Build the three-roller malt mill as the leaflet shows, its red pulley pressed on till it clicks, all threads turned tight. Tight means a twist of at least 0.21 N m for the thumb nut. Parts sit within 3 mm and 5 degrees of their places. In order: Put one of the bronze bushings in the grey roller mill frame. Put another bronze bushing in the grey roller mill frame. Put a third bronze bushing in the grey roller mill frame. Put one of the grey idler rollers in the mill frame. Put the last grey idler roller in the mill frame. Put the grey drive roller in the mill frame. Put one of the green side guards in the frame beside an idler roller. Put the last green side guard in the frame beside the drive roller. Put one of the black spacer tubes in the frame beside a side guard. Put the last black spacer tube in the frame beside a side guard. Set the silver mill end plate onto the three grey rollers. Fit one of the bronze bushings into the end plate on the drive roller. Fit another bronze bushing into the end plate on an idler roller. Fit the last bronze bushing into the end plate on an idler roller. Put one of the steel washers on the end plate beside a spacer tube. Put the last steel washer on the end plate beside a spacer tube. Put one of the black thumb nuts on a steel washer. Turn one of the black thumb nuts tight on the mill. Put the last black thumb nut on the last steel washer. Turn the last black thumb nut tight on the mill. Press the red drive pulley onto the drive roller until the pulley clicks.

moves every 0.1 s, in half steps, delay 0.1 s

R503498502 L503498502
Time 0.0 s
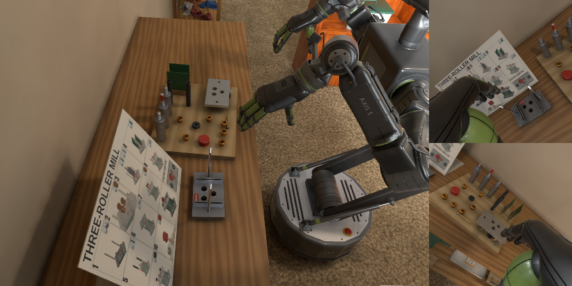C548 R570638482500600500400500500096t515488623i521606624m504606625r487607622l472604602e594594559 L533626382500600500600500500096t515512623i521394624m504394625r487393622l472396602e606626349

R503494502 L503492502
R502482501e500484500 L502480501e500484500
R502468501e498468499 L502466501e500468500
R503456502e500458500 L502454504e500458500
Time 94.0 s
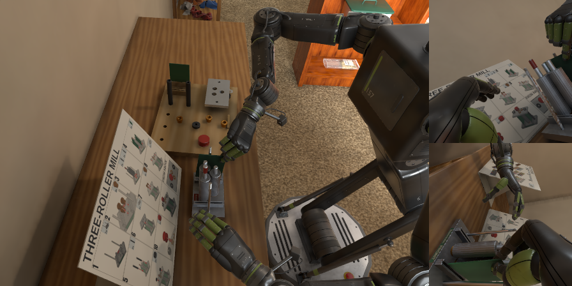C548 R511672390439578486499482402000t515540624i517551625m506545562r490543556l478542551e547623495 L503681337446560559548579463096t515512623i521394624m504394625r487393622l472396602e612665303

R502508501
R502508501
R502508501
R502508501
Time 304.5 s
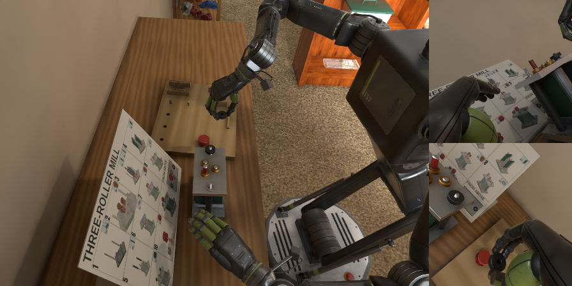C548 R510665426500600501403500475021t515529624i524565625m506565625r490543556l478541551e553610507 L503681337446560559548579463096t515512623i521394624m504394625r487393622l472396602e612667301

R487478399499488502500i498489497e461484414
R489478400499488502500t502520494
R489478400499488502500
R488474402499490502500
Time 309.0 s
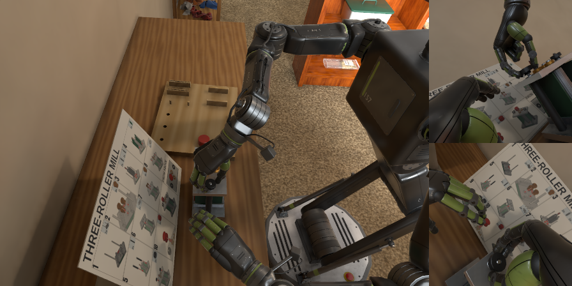C548 R502667364500600500412500452027t514526624i524568625m506568626r490543556l478541551e541613451 L503681337446560559548579463096t515512623i521394624m504394625r487393622l472396602e612667301

R500498503i500505500m500505500r500499505l500498505
Rt501499500i500501500m500501500r500499503
Rr500501505l500500502
Rl500501503
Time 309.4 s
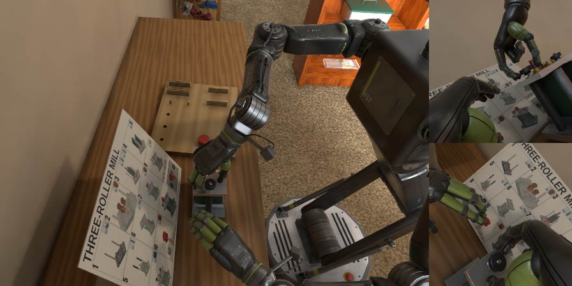C548 R502667364500600500412500452041t514519624i524575625m506575626r490541560l478539555e541613451 L503681337446560559548579463096t515512623i521394624m504394625r487393622l472396602e612667301

hold
Rr500500502l501500502
Rl501500501
R496498499r500499501
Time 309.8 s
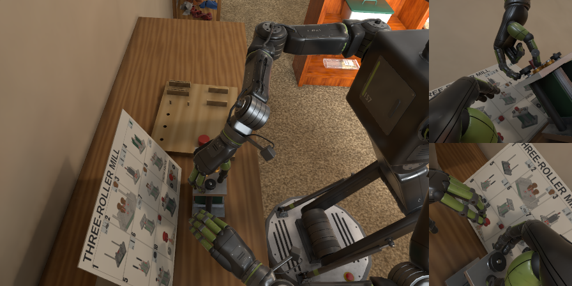C548 R502667364500600500412500452040t515519624i524574626m506575626r490541564l478540558e541613451 L503681337446560559548579463096t515512623i521394624m504394625r487393622l472396602e612667301

R483498492501498498500r500499501l500500501
R485498481
R497498468
R522498474e505492474
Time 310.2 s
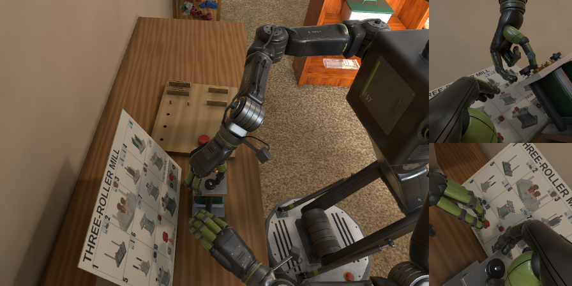C548 R499667361501600501413501451044t514515624i524574626m506575626r490540566l479539559e541614448 L503681337446560559548579463096t515512623i521394624m504394625r487393622l472396602e612667301

R553498503t502507500e496490512
R548496532e492490539
R510496546t500501500e493500542
R484498551t500499500e495502539
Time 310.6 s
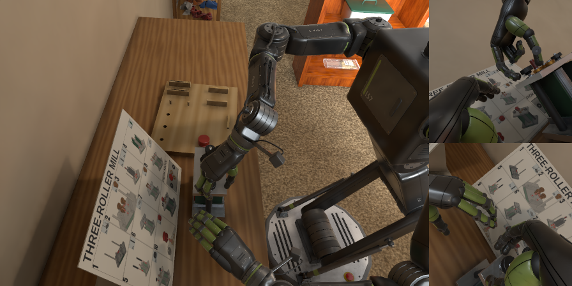C548 R507667361500600501413501451040t515520624i524574626m506575626r490540566l479539559e541612449 L502681337446560559548580464096t515512623i521394624m504394625r487393622l472396602e612666301

R476500557m499493499
R468502538m500492498
R450500496i498492499m500497499
R460498467m500500499
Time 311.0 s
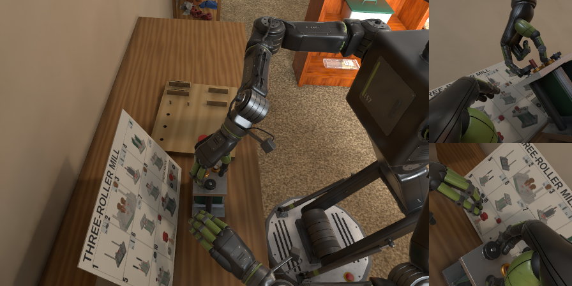C548 R501667369500600500413501451041t515519624i524577626m506574625r490540566l479539559e540612457 L503681337446560559548579463096t515512623i521394624m504394625r487393622l472396602e613667301

R501498460i500499500m500501500
R522498462i500501500
R523498457t504502500
R532498469t507506500
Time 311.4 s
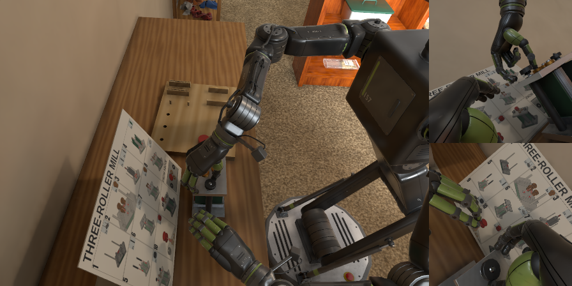C548 R498667362501600501413501452045t509514624i523574625m506574625r490540566l479539559e541613448 L502681337446560559548579463096t515512623i521394624m504394625r487393622l472396602e612667301

R556498500t506509500e497488513
R548496532t502504500
R509496547t500501500
R482498552t499499500
